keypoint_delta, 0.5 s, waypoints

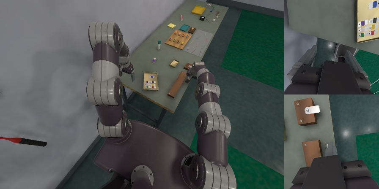R 410 725 590, 21 92 34, 86 0 -51, 0. L -111 627 518, 0 100 0, 89 0 -45, 94. Camera 745, 0 86 51, 100 0 0

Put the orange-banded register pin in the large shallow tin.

R495498509500492520519492508 L499500499501500500501500500
